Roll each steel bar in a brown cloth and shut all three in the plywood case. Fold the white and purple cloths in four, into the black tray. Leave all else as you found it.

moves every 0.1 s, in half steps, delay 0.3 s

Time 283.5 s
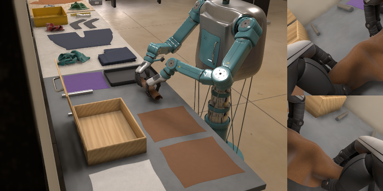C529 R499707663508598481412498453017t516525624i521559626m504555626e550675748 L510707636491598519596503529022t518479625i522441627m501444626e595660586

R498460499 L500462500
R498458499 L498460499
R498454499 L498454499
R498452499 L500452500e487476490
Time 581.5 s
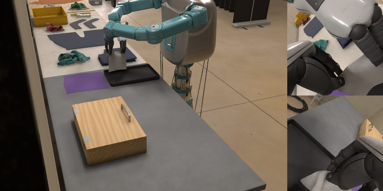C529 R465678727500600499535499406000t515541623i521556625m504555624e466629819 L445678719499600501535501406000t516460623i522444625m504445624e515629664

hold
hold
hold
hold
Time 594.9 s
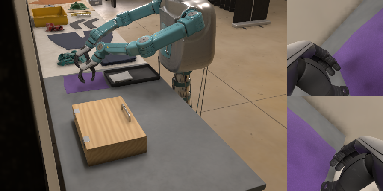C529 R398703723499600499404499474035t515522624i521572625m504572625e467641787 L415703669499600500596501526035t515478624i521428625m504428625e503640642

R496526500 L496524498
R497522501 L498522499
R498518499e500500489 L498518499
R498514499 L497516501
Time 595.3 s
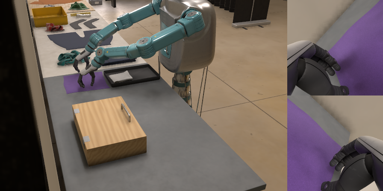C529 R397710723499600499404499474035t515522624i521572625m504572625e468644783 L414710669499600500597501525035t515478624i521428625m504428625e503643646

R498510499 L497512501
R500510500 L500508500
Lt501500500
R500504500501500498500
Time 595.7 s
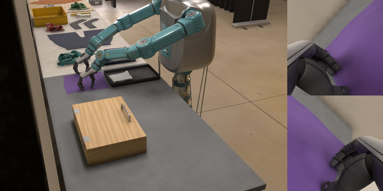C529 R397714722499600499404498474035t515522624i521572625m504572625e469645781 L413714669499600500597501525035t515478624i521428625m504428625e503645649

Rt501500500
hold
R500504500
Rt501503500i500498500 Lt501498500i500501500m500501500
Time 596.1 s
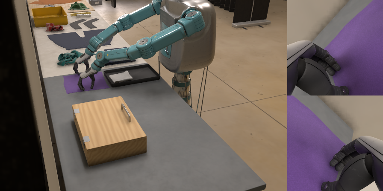C529 R397715722499600500404499473035t514522624i521572625m504572625e469645780 L413715669499600500597501525035t514478624i521428625m504428625e503645650

Rt501507499i500496499m500498499 Lt501492498i500505499m500503499
Rt501511498i500493499m500496499 Lt502486497i500509498m500505499
Rt501510498i500494499 Lt502486497i500509498m500505499
Rt501510498i499493499m500496500 Lt501486497i500509498m500505499
Rm500497500 Lt500492498
Rt500505499i500496499m500497500 Lm500503500
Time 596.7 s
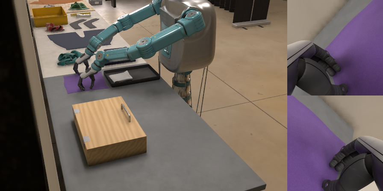C529 R397715722499600500404499473024t515529623i521566625m504569624e469645780 L413715669499600500597501525020t516468622i521434624m504432624e503645650

Rt500501500m500498500 Lt500502501i500500501
Ri500499500m500498500
Rt500498501i500500501 Lt500503502m500501501
Rt500502500i500498500m500498500
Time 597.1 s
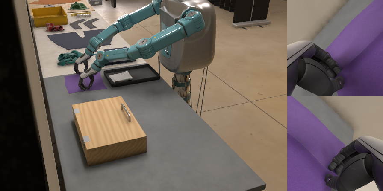C529 R397715722499600500404499474010t516537622i521560623m504565624e469645780 L413715669499600499597501525006t516460620i521441623m504437623e503645650

Lt499509503i500494502m500498502
Rt500507498i500495499m500496500 Lt499506502i500495502
Lt500500501i500499501m500500501
Rt500503500 Lt500493498i500504499m500502499
Rt500499501i500500501
Lt501492498i500505499m500503499
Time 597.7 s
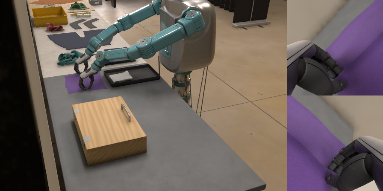C529 R397715723499600500404499474003t516541621i521557623m504561624e469645780 L413715669499600499597501525015t515466623i521437625m504437625e503645650

Lt501494499i500504499
Lt501490496i500507498m500504499
Rt500499501 Lt501490496i499507497m500504499
Rt499498501i500501500m500500501 Lt501493497i499506498
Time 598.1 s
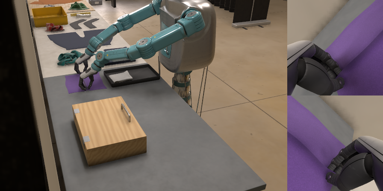C529 R397715722499600500404499474003t516541622i521556624m504560624e469645780 L413715669499600500597501526003t516459622i521442624m504439624e503645650

Lt500496499i500504499m500501500
Rt499498501 Lt500498500i500503500m500499501
Rt500497501i500501501 Lt500499500i500502500
Ri500501501 Lt500501501i500501500
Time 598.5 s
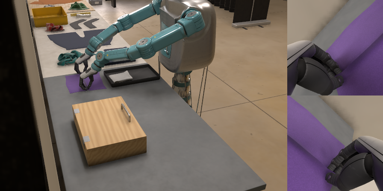C529 R397715722499600500404499474003t516540623i521556624m504560624e469645780 L413715669499600500597501525000t516457621i521443623m504443623e503645650

Rt500499500m500499500
Rt500505499i500496499m500497500 Lt501494498i500505499m500501500
Rt501512496i500492497m500495498 Lt501488495i499508497m500503499
Rt501515495i499491496m500495498 Li499508497
Ri499492497m500496498 Li499508497m500503499
hold
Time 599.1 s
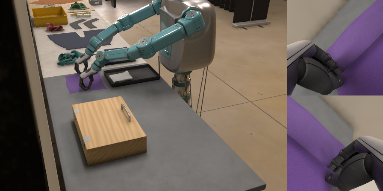C529 R397715722499600500404499474000t516541623i521555624m504557624e469645780 L413715669499600500597501526000t516458622i521443624m504444624e503645650

Ri500491497
Rt502513495 Lt502489496
hold
Rm500497500 Lt502488496i500509497
R500500500 L501500498
R500494500i499490496m500497499 L499496497
R500488500 L498488499m500502500
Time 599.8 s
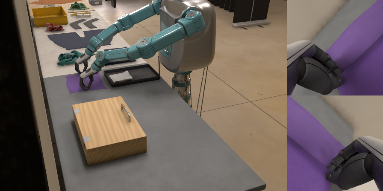C529 R397715722499600500404499474000t516542623i521555624m504555623e469645780 L413715669499600500597501525000t515457622i520443624m504445623e503645650

R500482500 L500482500t501488495e496486488
R500476500 L500476500i499510496
R500470500499500502500 L500470500
R500462500498500504500 L502462501499500502500m500502499
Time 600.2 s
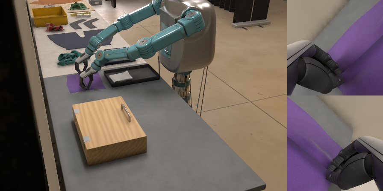C529 R397714723499600500404499474000t516542623i521555624m504554624e468645781 L413713669499600500597501525000t516457623i521443624m504446623e503645649

R502454501 L502454501
R504448502499500502500 L502450501501500503500
R504446502499500502500 L503446499500500504500
R501448503500500504500 L504448502
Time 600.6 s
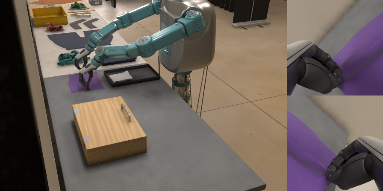C529 R397705723497600499404497474000t516542623i521555624m504553623e467642785 L414705669498600499597502526000t515457622i520443624m504446623e503640644

R504450502 L504450502499500502500
R506454502499500502500e493476517 L506454500499500502500e500474480
R509458499498500504500 L509458499498500504500
R512464498498500506500 L512462498498500506500
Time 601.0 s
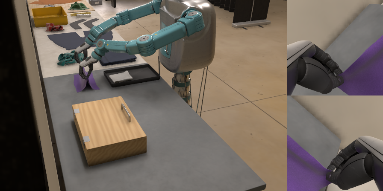C529 R397695723495600499404495474000t516542623i521555624m504553623e466639789 L414695669495600499597505525000t515457622i520443624m504446623e503637640

R516464498498500506500 L516464498498500506500
R522464499500500506500 L520464498500500506500
R528466496500500506500 L526466496500500506500
R530468495498500506500 L531468493498500506500
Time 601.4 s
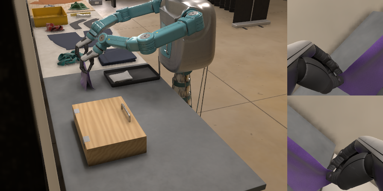C529 R400685723491600497404491474000t516542623i521555624m504553623e465634794 L417685669491600497596509525000t515457622i520443624m504446623e504632633

R533468494498500506500 L535468493498500506500
R537468494498500506500 L538470492498500504500
R540470493500500504500 L541470491498500504500
R542472492500500504500e499488508 L542472492498500506500e521486465
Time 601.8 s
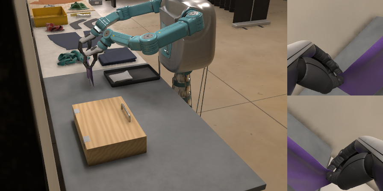C529 R405679722487599496404486474000t516542623i521555624m504553623e466633797 L422679668487599496596513525000t515457622i520443624m504446623e507631628

R543474490498500506500e499490508 L544474493500500506500
R535482493498500504500 L535482493
R519492497 L517492496
L503498499498500499500
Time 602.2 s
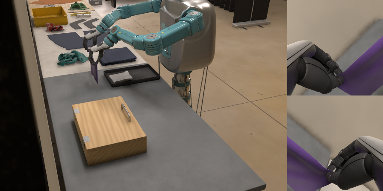C529 R414673720483598495405482474000t516542623i521555624m504553623e466632800 L430673666482598495595518525000t515457622i520443624m504446623e511629621

R498502499500500500500
hold
hold
hold
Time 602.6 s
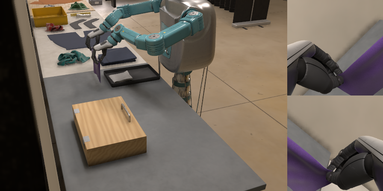C529 R417671719482598495405481474000t516542623i521555624m504553623e466631800 L434671665482598495595519525000t515457622i520443624m504446623e514628617

hold
hold
hold
B497505501
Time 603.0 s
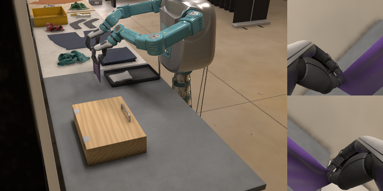C529 R417671719481598495405481474000t516542623i521555624m504553623e466631800 L434671665482598495595519525000t515457622i520443624m504446623e514628617

B492516504
B486529507
B480539510
B476547511
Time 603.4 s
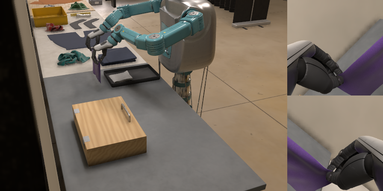C529 R418671718482598494405481474000t516542623i521555624m504553623e466631800 L435671664482598494595519525000t515457622i520443624m504446623e514628617

B474551512
B473553512
B474552512
B476548512
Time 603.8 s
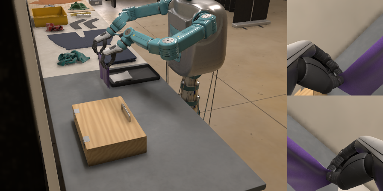C529 R433671698482598494406481471000t516542623i521555624m504553623e477631783 L451671645482598494594519528000t515457622i520443624m504446623e530628602

R499500502 B480540510
B485531508
L498500504500500500500 B490520505
B496508502
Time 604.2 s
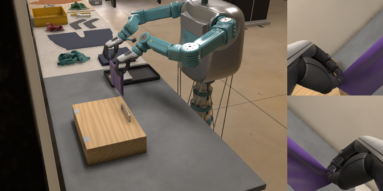C529 R452671674482598494407481467000t516542623i521555624m504553623e492631761 L472671621482598494593519532000t515457622i520443624m504446623e553628582

hold
L496502505
hold
hold
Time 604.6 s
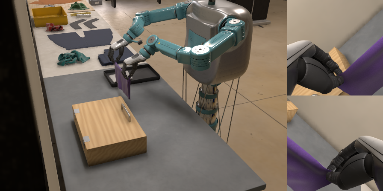C529 R458671666482598493408481466000t516542623i521555624m504553623e499631751 L479671614482598494592519533000t515457622i520443624m504446623e563628573

hold
hold
hold
hold
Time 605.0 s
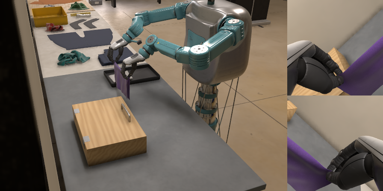C529 R457671667482598493408481466000t516542623i521555624m504553623e499631752 L478671615482598494592519533000t515457622i520443624m504446623e562628573

hold
hold
hold
hold
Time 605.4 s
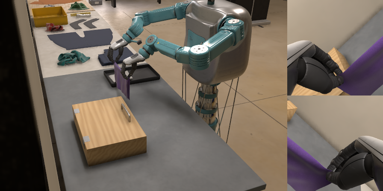C529 R457671667482598493408481466000t516542623i521555624m504553623e499631752 L478671615482598494592519533000t515457622i520443624m504446623e562628573

hold
hold
hold
hold
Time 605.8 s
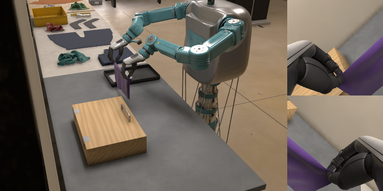C529 R457671667482598493408481466000t516542623i521555624m504553623e499631752 L478671615482598494592519533000t515457622i520443624m504446623e562628573

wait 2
R502512490 L498514488
R502526479499502502500 L497526477499502502500
R504532476499504502500 L496532472499504502500
R505530478 L497530475
R504528486499502502500 L501528483499502502500
R504526491499502502500 L502526490499502502500
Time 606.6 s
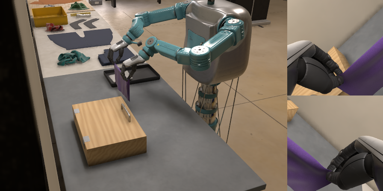C529 R458675664481598493408480467000t516542623i521555624m504553623e499634748 L478675612481598493593520532000t515457622i520443624m504446623e564630572

R506524496499502502500 L504524495501502503500
R506524500 L506524500501502503500
R509524504498500504500 L509524504498500504500
R513522505 L513522505498500504500
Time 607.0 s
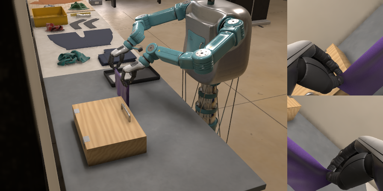C529 R458680661480598493407479469000t516542623i521555624m504553623e500637746 L478680609480598493593521530000t515457622i520443624m504446623e566632571

R517522507500500504500 L517522507
R517522507500500504500 L517522505498500504500
R520524509498500506500e504510510 L521526507498500506500e512512496
R524526510497500507500 L525526508499500508500
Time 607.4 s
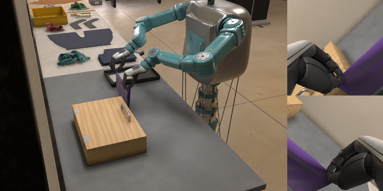C529 R460685662479597492408477469000t516542623i521555624m504553623e501640747 L480685609478597493593523530000t515457622i520443624m504446623e568636571

R527526509497500507500 L528526510498500510500
R530528511497500507500 L530528511496500509500
R534528512498500510500 L532528511497500507500
R535530515498500510500 L534528512497500507500
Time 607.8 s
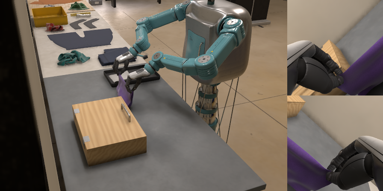C529 R465690664474596491409472470000t516542623i521555624m504553623e503644749 L485690611473596492591528529000t515457622i520443624m504446623e572640570

R534528512496500509500 L534528512496500509500
R532528511497500507500 L534528512498500510500
R532528511498500510500 L532528511498500510500e516522503
R532528511498500510500 L532528511496500509500e514520504
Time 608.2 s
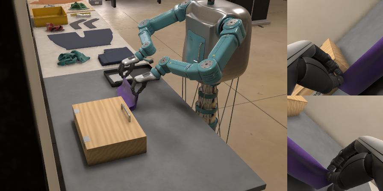C529 R471695666468594489411466470000t516542623i521555624m504553623e505648752 L491696613468594490590533529000t515457622i520443624m504446623e575644570

R532528511496500509500 L532528511496500509500
R532526511496500509500e514518504 L532528511496500509500
R532526511498500510500 L532526511498500510500
R530526511498500510500 L532524511498500510500
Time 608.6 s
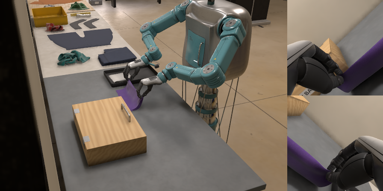C529 R478701668462591487413460471000t516542623i521555624m504553623e509654754 L497701615461591488587541528000t515457622i520443624m504446623e579649570

R530524511496500509500 L530524511496500509500
R528520512496502509500 L526522511496500509500
R524518510498500510500 L524518510496500509500
R523518507499500508500 L523516507497500507500
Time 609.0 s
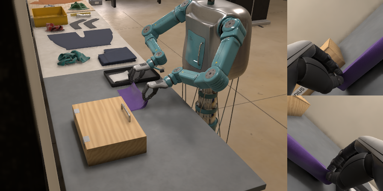C529 R485707671454588485417452472000t516542623i521555624m504553623e513659755 L505707618454588486583548527000t515457622i520443624m504446623e584656572

R521516507498500506500 L521516507500500506500
R521512507498500506500 L521514507500500506500e505508504
R518510508498500506500 L518512508498500506500e504508506
R517510507498500506500 L515508506498500506500e506510507
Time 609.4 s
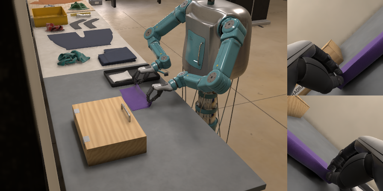C529 R490711673449584483420446474000t516542623i521555624m504553623e516663756 L510711620449584484580554526000t515456622i520443624m504446623e587660573

L511506505
R504502502
L500500500
hold
